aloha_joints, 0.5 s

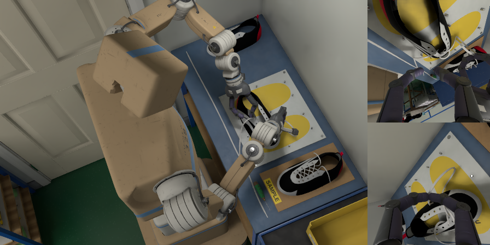R joints 15 -8 -29 83 -5 -58 167, 480 5 105, 55 37 -75, -47 -60 -64, 0, tips 0 -7 130, 0 6 131. L joints 71 33 -103 99 -37 -4 -67, 361 78 115, 4 -56 -83, 82 -45 35, 21, tips 0 19 146, 0 -18 146. Torso joints 620. Base. Camera 51 -580 1660, 5 43 -90, 92 -37 -12
[1.245, 0.577, -1.794, 1.725, -0.654, -0.076, -1.163, 0.16, 0.000, 0.019, 0.146, 0.000, -0.018, 0.146, 0.260, -0.146, -0.511, 1.454, -0.080, -1.019, 2.922, 0.00, 0.000, -0.007, 0.130, 0.000, 0.006, 0.131, 0.620, 0.000, 0.000, 0.000]

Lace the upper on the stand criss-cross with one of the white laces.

[1.244, 0.577, -1.794, 1.727, -0.653, -0.080, -1.162, 0.16, 0.000, 0.020, 0.146, 0.000, -0.019, 0.147, 0.224, -0.138, -0.510, 1.516, -0.070, -1.047, 2.903, 0.00, 0.000, -0.001, 0.127, 0.000, -0.003, 0.126, 0.619, 0.000, 0.000, 0.000]
